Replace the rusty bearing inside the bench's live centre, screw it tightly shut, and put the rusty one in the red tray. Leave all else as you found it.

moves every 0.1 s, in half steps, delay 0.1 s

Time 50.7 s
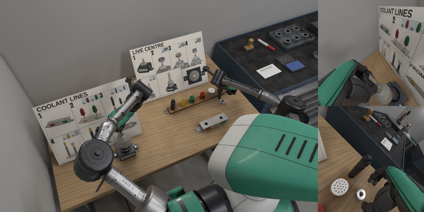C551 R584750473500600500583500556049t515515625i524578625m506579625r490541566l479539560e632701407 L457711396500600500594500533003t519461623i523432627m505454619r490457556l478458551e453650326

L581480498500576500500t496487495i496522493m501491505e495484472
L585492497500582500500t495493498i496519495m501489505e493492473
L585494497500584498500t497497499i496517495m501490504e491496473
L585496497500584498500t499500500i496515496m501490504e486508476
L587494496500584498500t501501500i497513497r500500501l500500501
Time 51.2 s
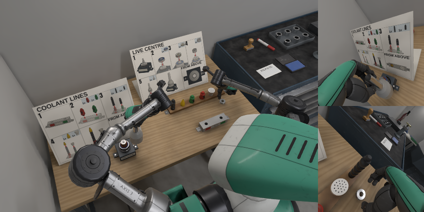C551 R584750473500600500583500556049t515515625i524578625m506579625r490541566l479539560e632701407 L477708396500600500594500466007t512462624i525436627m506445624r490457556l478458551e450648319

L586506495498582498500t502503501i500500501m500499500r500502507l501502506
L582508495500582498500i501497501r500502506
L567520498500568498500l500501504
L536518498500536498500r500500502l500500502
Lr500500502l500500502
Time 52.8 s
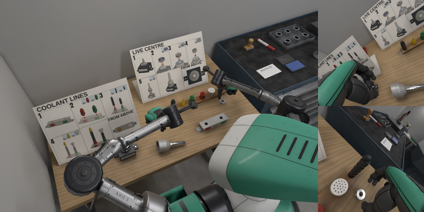C551 R585750473500600500583500556049t515515625i524578625m506579625r490541566l479539560e632701407 L497710395500600500553500415031t515483627i523419629m505456607r490460566l478460559e447652316

Lt500529496i493475495m501502471
Li495488497m501497484
hold
hold
hold
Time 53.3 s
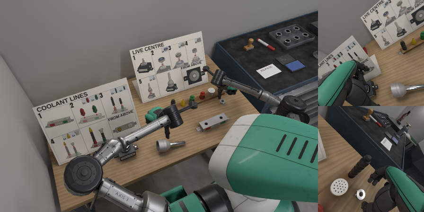C551 R585750473500600500583500556049t515515625i524578625m506579625r490541566l479539560e632701407 L497710395500600500553500415071t515512623i515396624m506456575r490460566l478460559e447652316

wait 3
L513508504500506500500t500492502i500503501
L526520511500510500500t500487501i500508501
L540532517500516500500t500484501i500512501
L546538520500520500500t500488500i500509500
L551542521500522500500t500489500i500505499
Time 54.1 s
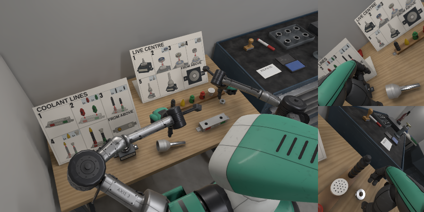C551 R585750473500600500583500556049t515515625i524578625m506579625r490541566l479539560e632701407 L502715397499600499546500411050t515497624i515408627m506456575r490460566l478460559e448653320

L553542521500522498500t500487500i500507499e518508543
L551544521502520498500t500495500i500510500e520510543
L548546520502520500500t500497500i500510500e520514543
L540556517502516500500t500498500i500504500e515522540
L533558512502514498500i500505500e514524534
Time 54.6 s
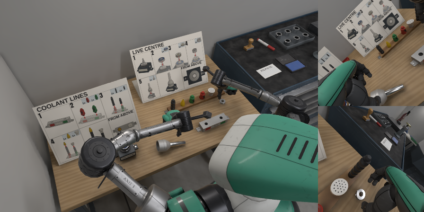C551 R585750473500600500583500556049t515515625i524578625m506579625r490541566l479539560e632701407 L516728403499600500528500404033t515486624i515420626m506456575r490460566l478460559e454657334

L519566507500508498500t500497500
L511568502500504500500t500497499i500506499
L504566501502502500500t501484498i501517497m500500497r500500498l501500498
L502564500t501500500i499500500m501500500r500500501l501501500
L500554498i499495501m500500501r500500501e504522513
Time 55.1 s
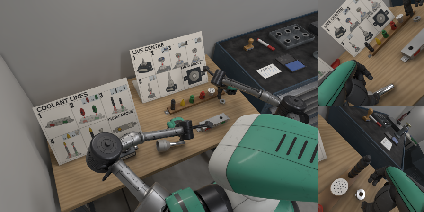C551 R584750473500600500583500556049t515515625i524578625m506579625r490541566l479539560e632702407 L519745404500600500523500403016t515475623i516432624m506457573r490460565l479461559e456665340

L500540498t500507501l500500501e506514511
L500520500i500497500e503508506
hold
hold
hold
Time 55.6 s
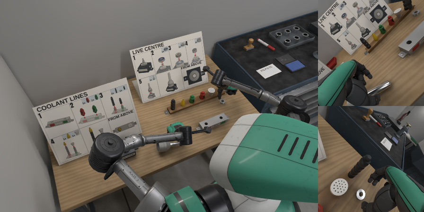C551 R585750473500600500583500556049t515515625i524578625m506579625r490541566l479539560e632701407 L519750404500600500524500403027t515482624i515424625m506457574r490460566l479461560e457668341

hold
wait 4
L500514500
L500528498500498500500
L500540498
L498542500
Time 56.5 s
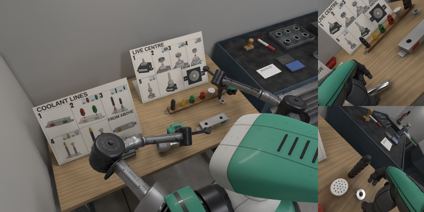C551 R585750473500600500583500556049t515515625i524578625m506579625r490541566l479539560e632701407 L519754404500600500524500403027t515482624i515424625m506457574r490460566l479461560e457670343

L498538500
L500528498
L502516498
hold
hold
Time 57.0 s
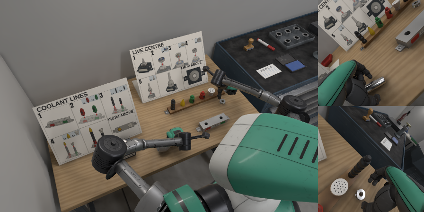C551 R584750473500600500583500556049t515515625i524578625m506579625r490541566l479539560e632701407 L518761404500600500524500403027t515482624i515424625m506457574r490460566l479461560e457675344

hold
Lt500493500i500506500
Lt500488500i500511500
Lt499487500i500512500
Lt500492500i501510500
Lt501491497i502511497m500500499r500500499l500500499
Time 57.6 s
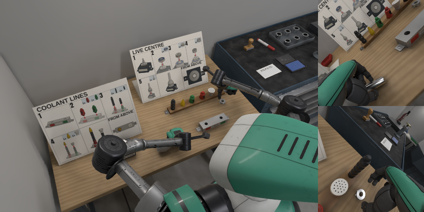C551 R585750473500600500583500556049t515515625i524578625m506579625r490541566l479539560e632701407 L518761404500600500524500403009t515470625i515436626m506457574r490460566l479461560e457675344

Lt503477491i504522491m500500497r500500497l500500497
Lt504465483i506534482
Lt504463482i506535481m500500497r500500497l501499497
L500494500m500500497r500500497e500490500
L498484500m500500497r500500497l501499498e500486498
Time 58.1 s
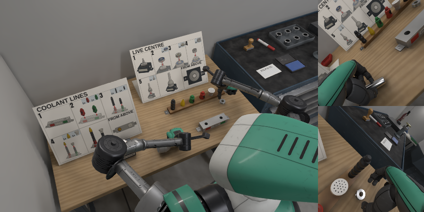C551 R584750473500600500583500556049t515515625i524578625m506579625r490541566l479539560e632701407 L518761404500600500525500403005t515467624i516438625m506456570r490460562l479460556e457674344

L494470499m500500497r500500497l500500498e494478491
L487458498m500500497r500500497l500500498
L483452497
L479450496m500500497r500499498l500499498
L474448492498500500500
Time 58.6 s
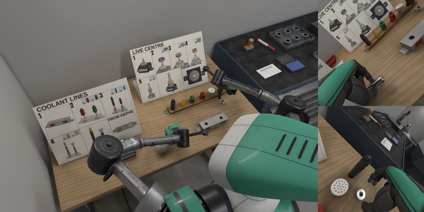C551 R584750473500600500583500556049t515515625i524578625m506579625r490541566l479539560e632701407 L515752404500600500525500403005t515467624i516439625m506456566r490460558l479459553e454669339

L468448492m500500497r500499498l500499498
L464454490e480472459
L460460491m500499499r500499499
L457464489
L455470486t505466483i506533482r499498499
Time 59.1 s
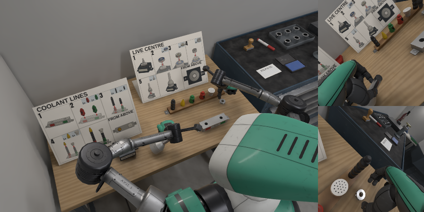C551 R585750473500600500583500556049t515515625i524578625m506579625r490541566l479539560e632701407 L506741402500600500525500403000t515457620i518449621m506456563r490458556l478458551e448663328

L452480484t505475487i505523487
L449488487t505477489i504521489m500499500
L449494487t501508504i498490504m500501511r500503510l501503509
L466496492t501509504i498491504m500501507r500502506l501502505e490498469
hold
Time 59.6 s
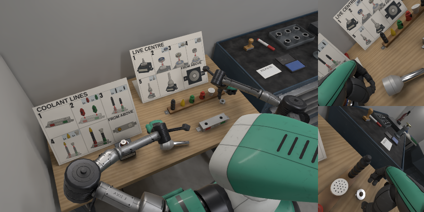C551 R584750473500600500583500556049t515515625i524578625m506579625r490541566l479539560e632701407 L494738399501600500524500403000t515462623i516443624m506457571r490460562l479461557e443663316

L500500500m500500502r500500502l500500502
Lm500500502r500501503l500500502
Lm500500502
Lm500500502r500500502l500500502
Li500499500m500500502
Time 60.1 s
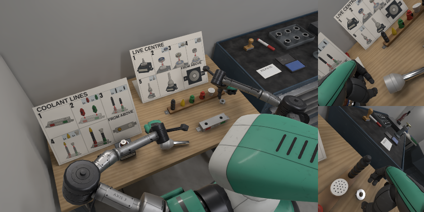C551 R585750473500600500583500556049t515515625i524578625m506579625r490541566l479539560e632702407 L494738399500600500524500403003t515466625i516440626m506457573r490460565l478461559e443663316

Lt500507501i500491502m499500507
Lt500522503i501476503m499495525
Lt500536500i504465500m498470544
R500498500 Lt500537497i507466497m498448542
Lt500525496i506478496m500450523
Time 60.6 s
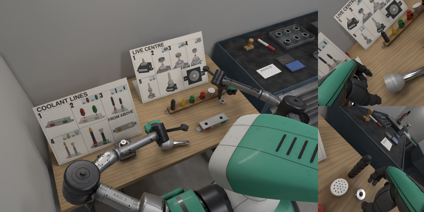C551 R585750473500600500583500556049t515515625i524578625m506579625r490541566l479539560e632702407 L494738399500600500524500403053t515494627i518410628m503441612r490460566l478461560e443663316

L500498500i504490497m503468505
Li502497499m502484500
hold
L504500499500500502500t500497501i501503500m501507500
L515502503499502508500t500491501i500508500m501512500
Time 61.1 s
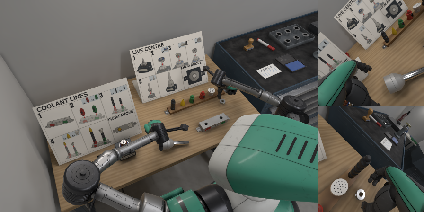C551 R584750473500600500583500556049t515515625i524578625m506579625r490541566l479539560e632701407 L494738399500600500525500403096t515511623i523398626m506397625r490460566l478461560e443663317

L526502508497502515500t500489501i500509500m500512500
L538502509496504521500t500488500i500507499m500511500
L545502512494504525500t500489500i500508499m500512500
L549504511493504530500t500489500i500510500m500511500
L549506513494504532500t500490500i500511500m500505500e568474585
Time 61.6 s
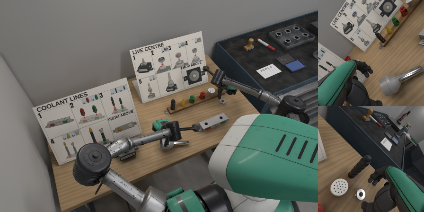C551 R585750473500600500583500556049t515515625i524578625m506579625r490541566l479539560e632701407 L502738401484599496522500402066t515494625i523412625m506416625r490460566l478461560e449660328

L551506513496504531500t500496500i500505500m500503500
L551506513495504529500t500497500i500504500
L551506511493504530500t501496500m500503500
L549506511493504530500t500501500i500501500m500501500
L549508511493504530500t500499500e573516558
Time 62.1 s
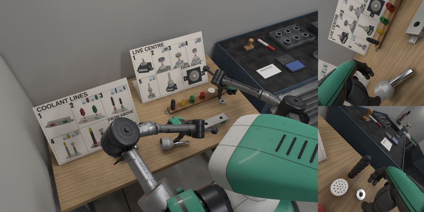C551 R584750473500600500583500556049t515515625i524578625m506579625r490541566l479539560e632702407 L514740404456589492519500402050t515486625i523421626m506421625r490460566l478461560e472656351

L545512512495504529500e573530554
L538522509496504531500e574530548
L527532505496504531500e568532540
L517540503495502529500e557548534
L509542503496500525500e537556526
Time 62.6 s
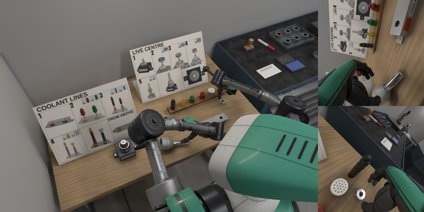C551 R585750473500600500583500556049t515515625i524578625m506579625r490541566l479539560e632701407 L522745406434574489516500401050t515486625i523420626m506421625r490460566l478461560e489664362

L504544499497500519500e528554519
L502528500499502514500e524532512
L502518498e511520506
hold
hold
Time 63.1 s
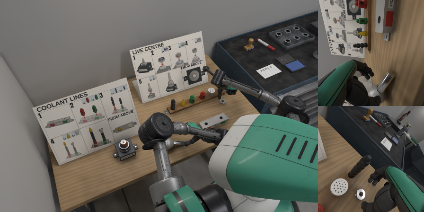C551 R585750473500600500583500556049t515515625i524578625m506579625r490541566l479539560e632702407 L522752406426566488516500401050t515486625i523420626m506421625r490460566l478461560e494673365

L498498500
hold
hold
L500510500t500496500i500504500m500504500
L498520500t500495499i500503499m500503499l501500499e498526502
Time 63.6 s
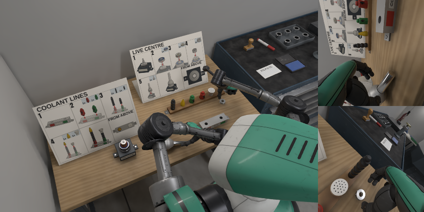C551 R585750473500600500583500556049t515515625i524578625m506579625r490541566l479539560e632702407 L522752406426566489515500401049t515485625i523421626m506422625r490460566l478461560e494673365

L498528500t501482497i500509499m500509498r500500498l501500498e492540501
L498528498t500498500i500501500m500501500r501500500l501500500e488548500
L498528498t501488498i500507499m500507499r500500499l500500499e492544499
L500524498t500507501i500498500m500497501r500500501l500500501e494536499
L500518500e496528499
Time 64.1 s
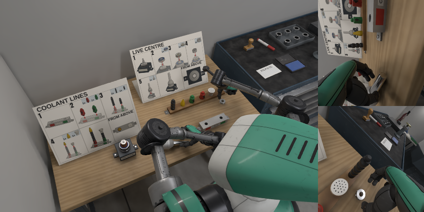C551 R584750473500600500583500556049t515515625i524578625m506579625r490541566l479539560e632701407 L521759406426566488516500401029t516473623i523429624m506429624r490460565l479461559e492683365

L500514500e498526498
L500506500
hold
hold
hold
L500500500
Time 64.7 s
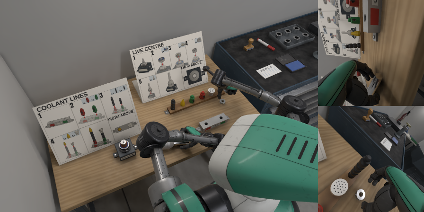C551 R585750473500600500583500556049t515515625i524578625m506579625r490541566l479539560e632701407 L521761406426566488515500401041t515481624i523425625m506425625r490460566l479461559e491686364

hold
Lt500497500i500501500m500503500
Lt500492500i500507500m500508500
Lt500488500i500510500m500512500
Lt500489500i500510500m500512500
Lt500491500i500510500m500505500
Lt500503500i500504500
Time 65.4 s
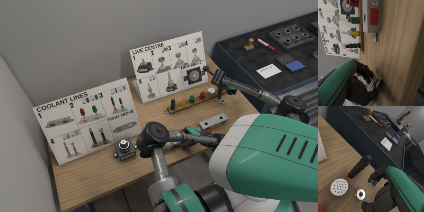C551 R585750473500600500583500556049t515515625i524578625m506579625r490541566l479539560e632701407 L522761406426566489515500401018t515470625i524437625m506437626r490460566l479461559e491686364

Lt500500499i500499500m500502499
Lt501484495i499506498m499509497r500500499l500500499
Lt503469488i498513495m499516493r500500497l500500497
Lt505461481i497519492m499520490
Li497518493r500500497l501499497
Lt504463482r500500497l501499498
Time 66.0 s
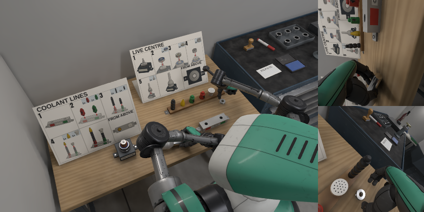C551 R584750473500600500583500556049t515515625i524578625m506579625r490541566l479539560e632701407 L521761406426566489515500401015t516468624i523439625m507439625r490460563l479461556e491686364

L500498500500498500500l501499498
Lr500500497l500500498
hold
Lr500499497l500500498
L498496498501500496500
L496492499502500489500
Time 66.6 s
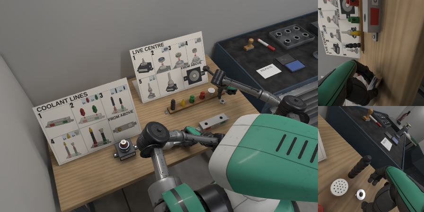C551 R585750473500600500583500556049t515515625i524578625m506579625r490541566l479539560e632701407 L521761406426566488516500401015t516468624i523438625m507439625r490459558l479460553e491686364

L493486497503500481500t503464483r500499498l500499499
L489480498504500475500
L487476496505498471500
L485472497504498469500t503465483r499499499l500499499
L483468497504500469500
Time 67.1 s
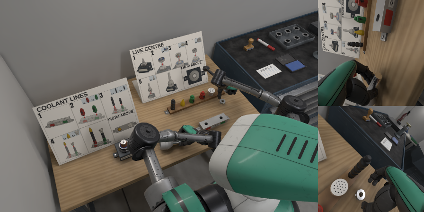C551 R585750473500600500583500556049t515515625i524578625m506579625r490541566l479539560e632701407 L520758406440580490516500401015t516468624i523439625m507439625r490458556l478459552e478683360

L481466497506500468500
L479468496506500468500
L479468496506498466500e436486451
L477470496504498467500e437488446
L477470496504500469500e441494444
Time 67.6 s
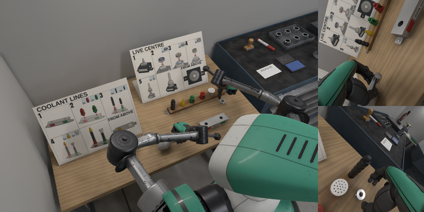C551 R585750473500600500583500556049t515515625i524578625m506579625r490541566l479539560e632701407 L516751405465593494517500401015t516468624i523439625m507439625r490458556l478458551e461679348

L475472494506500468500e442498437
L475474494506500468500e445500435
L473476495506500468500e449502430
L473478495504500469500e455506431
L470480493504500467500e458506426
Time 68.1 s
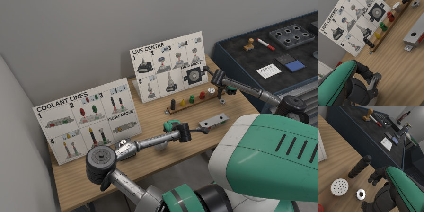C551 R584750473500600500583500556049t515515625i524578625m506579625r490541566l479539560e632701407 L511745404492600499516500401015t515468624i523439625m507439625r490458556l478458551e448680332

L470482493504500467500
L468484494506500468500
L468486494506500468500t503466484i498517494r500499500
L468488492504500469500
L466490494504500469500
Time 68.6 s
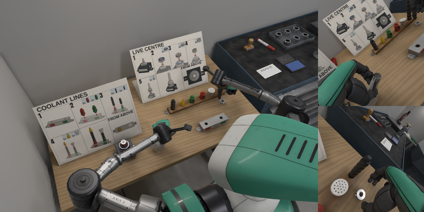C551 R584750473500600500583500556049t515515625i524578625m506579625r490541566l479539560e632702407 L504742403520598503516500401015t515468624i523439625m507438625r490457556l478458551e440683314

L466492494506500468500
L466494492506498466500t504467486i498515494m498518491
L466496492504498467500t504468486
L466498494504500469500t504469486
L466500494504500469500t504470487i497513495m498517492
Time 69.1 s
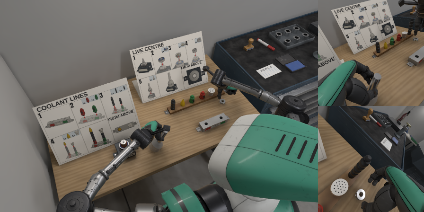C551 R584750473500600500583500556049t515515625i524578625m506579625r490541566l479539560e632702407 L497740402547588507516500401015t515468624i525439625m507438625r490457556l478458551e437685299

L466502494506500468500
L466504494506500468500
L470504493505500471500
L475504494504500475500i498514494
L481504495502500479500
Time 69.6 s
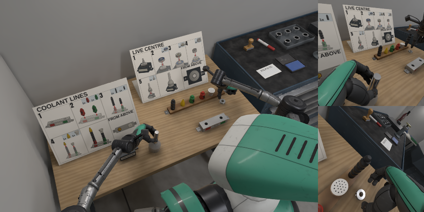C551 R584750473500600500583500556049t515515625i524578625m506579625r490541566l479539560e632702407 L489741400569572511516500401015t514468624i524439625m506438625r490457556l478458551e437689292

L487500496502500487500
L493498497501500494500t505468486i497515494m499518491
Lt505467485m499519491
Lm498519490
hold
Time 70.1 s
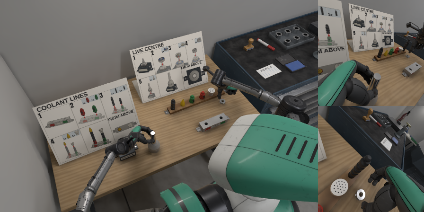C551 R585750473500600500583500556049t515515625i524578625m506579625r490541566l479539560e632702407 L487741400574566512516500401015t515468624i524439625m508438625r490457556l478458551e437690291

L500500498t504474490i498512496m499515493
L500500498502500500500t502491498i500504499m503505498
L500502498t500501500i501500500m503499501
L500500498502502502500t500501500i500499500m501498501
L502500498502504502500t500501499i500498499m501497500
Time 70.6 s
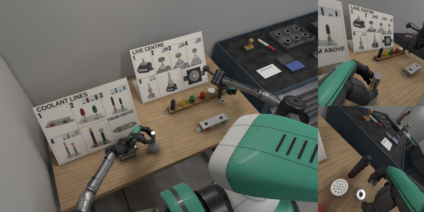C551 R584750473500600500583500556049t515515625i524578625m506579625r490541566l479539560e632702407 L487742400574566513516501401018t515470624i524437625m506438626r490457556l478458551e437690290

Lt500502500m501497500
L500498500502502500500t500506500i500495500m501494500r500501501l500501501
L500490500501502504500t500510500i500488500m501489499r500501502
L502484500500500510500t500512500i499486500m500488499r500502506l501502505
L504474499497500515500i500492500r500501504l501501503e498474500
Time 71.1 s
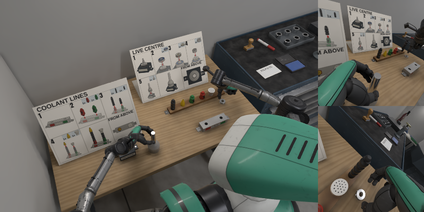C551 R584750473500600500583500556049t515515625i524578625m506579625r490541566l479539560e632702407 L487741400573567512514503401036t515478624i524427625m507428625r490458557l478459552e437690290

L504466501495498519500m499497500l501501506
L505454503494498525500r500502503
L506450501493498530500r500502503l500501504
L507444503492498534500r500501503
L505442503492498536500
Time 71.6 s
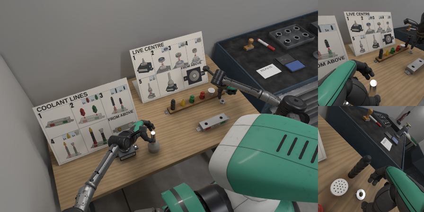C551 R585750473500600500583500556049t515515625i524578625m506579625r490541566l479539560e632701407 L488731400557581510515501401047t515484624i524422625m506422625r490461564l478461559e437683292

L494448501492496536500r500499501
L477458498490492536500r500499501
L450474493490486534500r500499501
L431488490491482530500e501482496
L419500488491480530500r500500501
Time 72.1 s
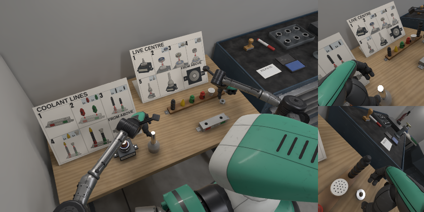C551 R585750473500600500583500556049t515515625i524578625m506579625r490541566l479539560e632701407 L481722399530595506523499403047t515484624i524422625m506422625r490460565l478461560e437678294

L416502487491480530500
L416502487489480530500
L419508488491482528500
L438530493492486522500
L459552495495490515500
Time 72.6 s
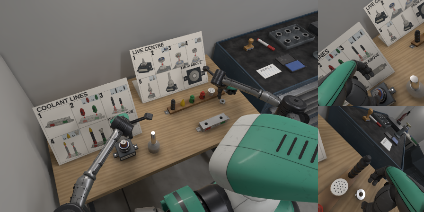C551 R585750473500600500583500556049t515515625i524578625m506579625r490541566l479539560e632701407 L459723397505600502539500408047t515484624i524422625m506422625r490460566l478461560e437677293

L481560497
L494554499
L500534498
hold
hold
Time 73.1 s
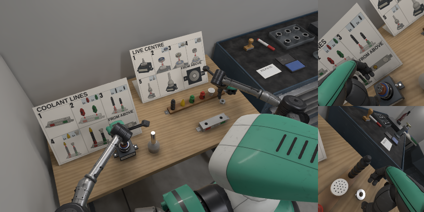C551 R584750473500600500583500556049t515515625i524578625m506579625r490541566l479539560e632701407 L455735396500600500542500409047t515484624i524422625m506422625r490460566l478461560e437680293

L502498500
hold
L500504500t500499500
L500514500t500489499i499505500m500505499r500500499l501500499
L500526498t500498500i500502500m500502500r500499500l501500500
L500534498t500492500i499504500m500504500r500500499e501500506
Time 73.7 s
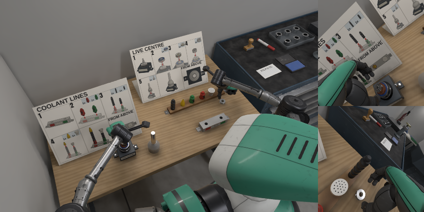C551 R585750473500600500583500556049t515515625i524578625m506579625r490541566l479539560e632701407 L455737396500600500542500409039t515479624i524425625m506425624r490460566l479461559e437680293

L500536498t500503501i500500501m500500501r500500501
L500530500
L500528498i500499500
L500520500
L500514500
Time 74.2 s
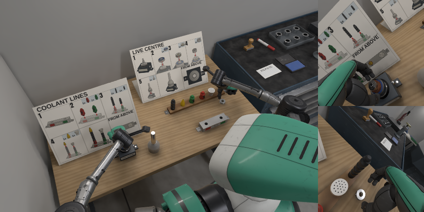C551 R585750473500600500583500556049t515515625i524578625m506579625r490541566l479539560e632701407 L455745396500600500542500409041t515481625i523425626m506426625r490460566l479461560e437681294

hold
hold
hold
Lt500494500i500505500m500506500
Li500511500m500511500
Lt500494500m500505500
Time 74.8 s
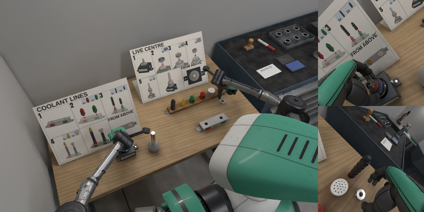C551 R584750473500600500583500556049t515515625i524578625m506579625r490541566l479539560e632701407 L455746396500600500542500409031t515477625i523430625m506431626r490460566l479461560e437682294

Lt500495500i500505500m500502500
Lt500499499i500501499m500502499
Lt501485496i499508498m499509497r500500498l500500499
Lt503470489i498516495m499516494r500500497l500500497
Lt504461483i497521492m499520491r500500497
L502494500i497521492r500500497l501500497
